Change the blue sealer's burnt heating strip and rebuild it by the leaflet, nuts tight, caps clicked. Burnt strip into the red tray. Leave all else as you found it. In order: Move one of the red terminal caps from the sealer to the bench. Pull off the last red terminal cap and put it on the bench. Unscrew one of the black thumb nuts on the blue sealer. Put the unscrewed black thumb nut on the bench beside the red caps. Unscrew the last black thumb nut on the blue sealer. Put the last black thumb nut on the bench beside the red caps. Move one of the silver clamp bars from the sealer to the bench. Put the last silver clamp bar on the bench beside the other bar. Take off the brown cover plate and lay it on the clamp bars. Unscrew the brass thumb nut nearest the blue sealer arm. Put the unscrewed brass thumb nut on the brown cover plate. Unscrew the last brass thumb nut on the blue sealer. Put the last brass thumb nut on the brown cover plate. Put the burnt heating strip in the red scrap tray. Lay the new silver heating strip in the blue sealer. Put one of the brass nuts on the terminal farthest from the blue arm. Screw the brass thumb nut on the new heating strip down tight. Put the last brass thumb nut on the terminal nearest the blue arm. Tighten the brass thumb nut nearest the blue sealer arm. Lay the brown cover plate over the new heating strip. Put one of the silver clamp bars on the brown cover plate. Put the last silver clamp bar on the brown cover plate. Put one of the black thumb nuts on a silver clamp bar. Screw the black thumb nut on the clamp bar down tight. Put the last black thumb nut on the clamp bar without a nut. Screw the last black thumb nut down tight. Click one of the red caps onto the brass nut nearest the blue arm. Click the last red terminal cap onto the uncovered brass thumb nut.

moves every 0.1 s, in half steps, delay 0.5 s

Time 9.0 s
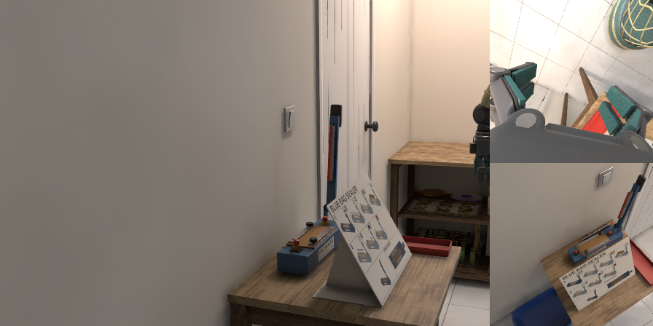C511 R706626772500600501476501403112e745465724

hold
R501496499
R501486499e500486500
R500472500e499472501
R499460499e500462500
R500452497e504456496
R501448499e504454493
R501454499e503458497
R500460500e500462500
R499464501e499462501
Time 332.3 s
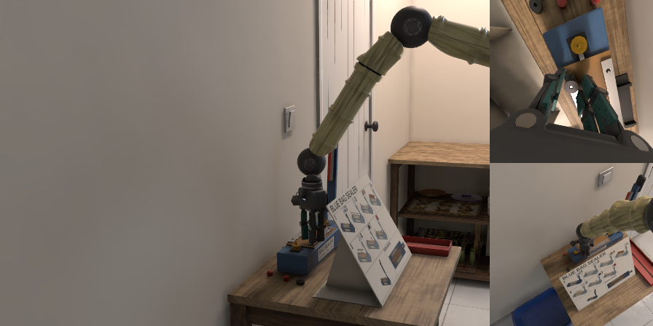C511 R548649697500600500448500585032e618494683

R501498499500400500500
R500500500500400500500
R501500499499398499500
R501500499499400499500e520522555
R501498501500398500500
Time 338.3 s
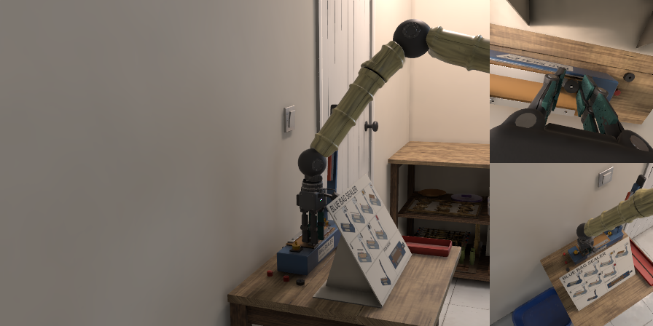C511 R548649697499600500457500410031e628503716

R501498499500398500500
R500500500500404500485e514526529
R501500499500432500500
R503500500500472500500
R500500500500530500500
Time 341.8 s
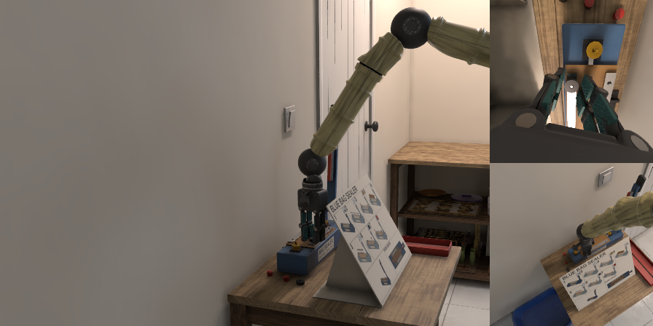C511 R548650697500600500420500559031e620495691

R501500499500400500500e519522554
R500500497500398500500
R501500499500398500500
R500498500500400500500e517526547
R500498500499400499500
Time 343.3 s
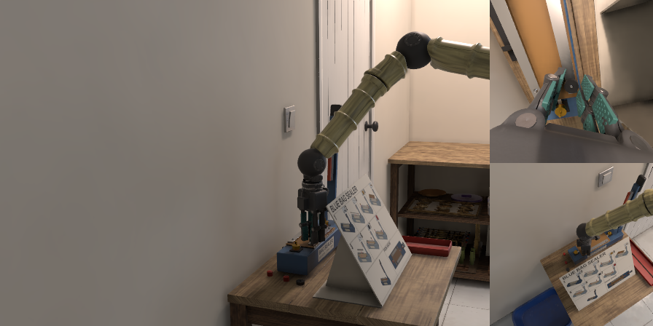C511 R548649697500600501567501426031e633512728

hold
hold
hold
R500500500500544500500e498496496
R501500499500588500500
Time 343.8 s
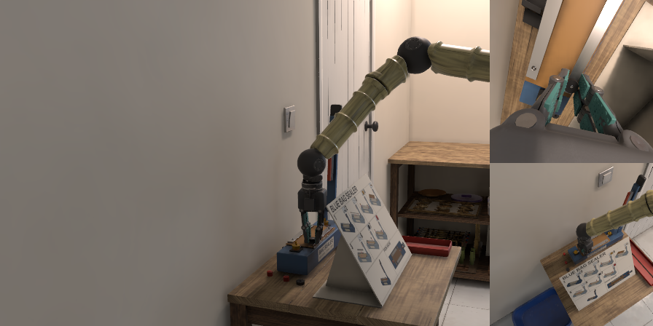C511 R548650697500600500596500472020e634515732

R501500499500602500500
R501500499501602501500e490480478
R503500500501602501500
R503500500500602500500
R503500500501602499500
R501500499501602499500e483476461
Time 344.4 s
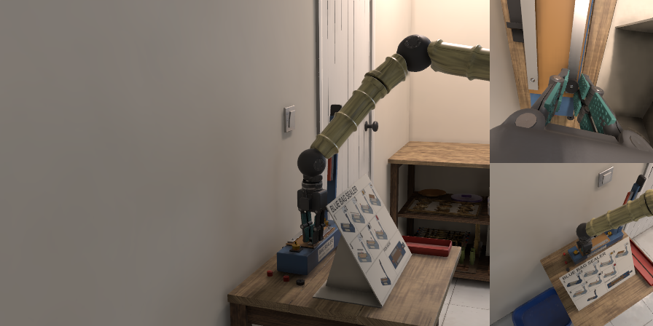C511 R548650697500600500576500435020e633513730

R501498499501602499500
R503498500501602499500
R501498499503602500500e481476452
R501498499503600500500
R501498499501600499500
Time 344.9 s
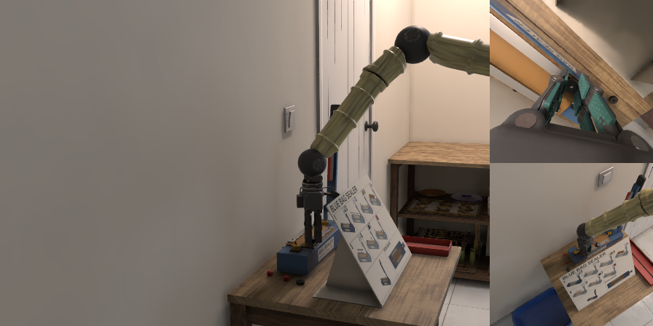C511 R548650697500600500487500401020e630507722

R501498499501602499500
R501498499501602499500e482484444
R501498499501600499500
R501498499501582499500
R501498499501566499500
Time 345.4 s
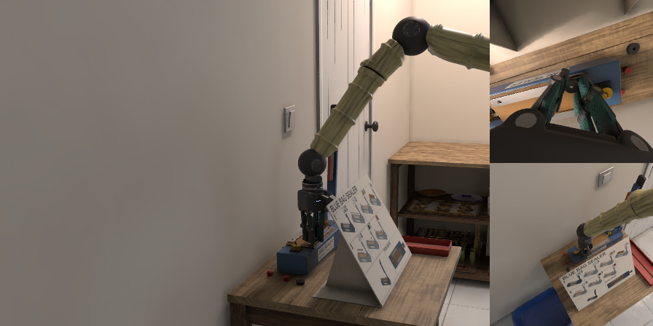C511 R548650697499600500411499455020e625500711

R501498499501558499500e491496468
R501498499501556501500
R501498499501558501500
R501498499500556500500
R501498499501542499500
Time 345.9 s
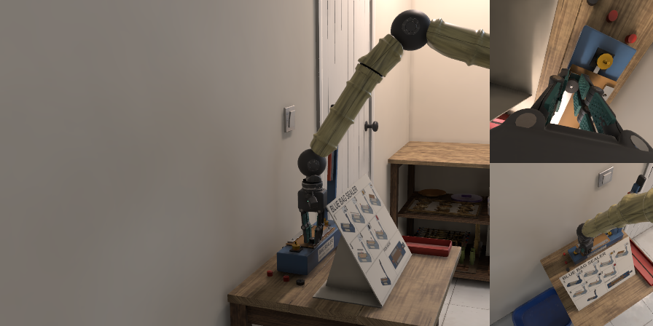C511 R548650697500600500409500541020e621496696

R501498499500496500500
hold
hold
hold
hold
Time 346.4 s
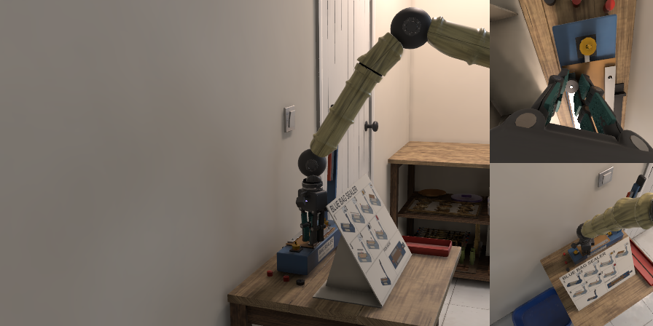C511 R548650697500600500441500581021e619495687

R501498499500498500511
hold
hold
hold
hold
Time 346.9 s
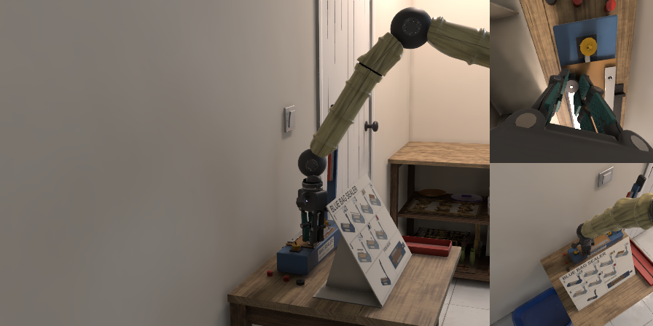C511 R548650697500600500437500578020e619495687

hold
hold
hold
R500500500
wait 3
R503486500
R501474496500496500500
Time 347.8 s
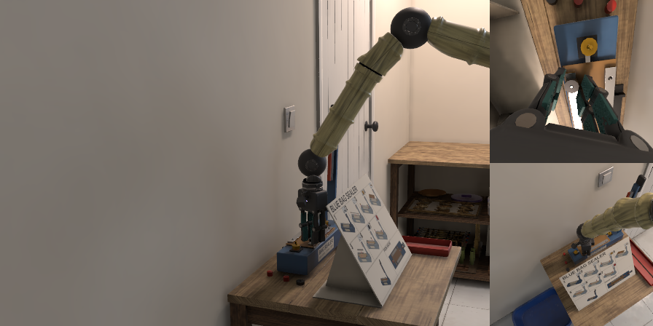C511 R548650697500600500436500577031e619495687

R497466482500480500500
R494470465500460500505
R490482435500442500500e502490494
R488498411500432500500e495504485
R483518402500428500500e486522474
